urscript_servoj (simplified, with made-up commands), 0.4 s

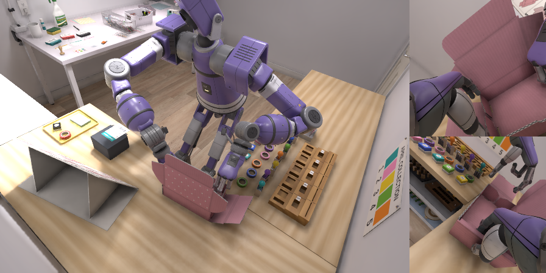R joints 109 8 -110 83 100 -40 -30, 434 123 35, 2 -12 -99, -14 98 -12, 4, tips 16 40 122, 23 59 124, 10 58 123, -11 44 56. L joints -2 62 14 140 28 -66 49, 399 322 112, 14 2 -99, -98 -13 -14, 83, tips 15 10 124, 24 -87 126, 6 -89 126, -10 -40 66. Torso joints 422. Base. Camera 890 503 838, -63 -36 -69, -56 82 9
right: servoj([1.9023, 0.1370, -1.9269, 1.4517, 1.7446, -0.7023, -0.5244])
right: rq_move(245)
right: set_thumb([0.016, 0.040, 0.122])
right: set_index([0.023, 0.059, 0.124])
right: set_middle([0.010, 0.058, 0.123])
right: set_ring([-0.011, 0.044, 0.056])
left: servoj([-0.0357, 1.0735, 0.2440, 2.4353, 0.4804, -1.1571, 0.8630])
left: rq_move(33)
left: set_thumb([0.015, 0.010, 0.124])
left: set_index([0.024, -0.087, 0.126])
left: set_middle([0.006, -0.089, 0.126])
left: set_ring([-0.010, -0.040, 0.066])
set_torso([0.422])
set_base([0.000, 0.000, 0.0000])

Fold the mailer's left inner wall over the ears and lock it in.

right: servoj([1.8977, 0.1332, -1.9291, 1.4443, 1.7440, -0.7034, -0.5295])
right: rq_move(255)
right: set_thumb([0.020, 0.074, 0.102])
right: set_index([0.021, 0.043, 0.117])
right: set_middle([0.005, 0.043, 0.115])
left: servoj([-0.3494, 1.0889, 0.7142, 2.2829, 1.0028, -0.8905, 0.3125])
left: rq_move(110)
left: set_thumb([0.015, -0.004, 0.125])
left: set_index([0.023, -0.078, 0.125])
left: set_middle([0.006, -0.077, 0.125])
set_base([0.000, 0.000, 0.0001])
